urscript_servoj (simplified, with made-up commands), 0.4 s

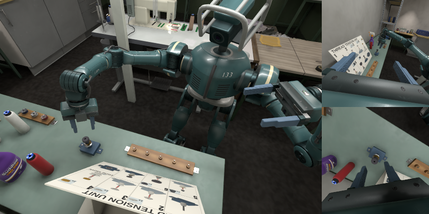R joints 106 45 -88 66 -92 99 150, 584 -354 984, 17 -6 -98, -76 63 -17, 50. L joints 66 43 -4 118 -79 80 1, 398 159 1200, 45 -87 -20, -90 -44 -7, 110. Torso joints 260. Base. Camera 776 64 1509, -60 -30 -74, -46 89 2
right: servoj([1.8547, 0.7782, -1.5414, 1.1543, -1.6012, 1.7236, 2.6250])
right: rq_move(139)
left: servoj([1.1537, 0.7525, -0.0700, 2.0649, -1.3865, 1.4031, 0.0239])
left: rq_move(0)
set_torso([0.260])
set_base([0.000, 0.000, 0.0000])

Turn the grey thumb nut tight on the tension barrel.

right: servoj([1.8943, 0.9680, -1.5086, 1.5370, -1.6577, 1.6624, 2.6362])
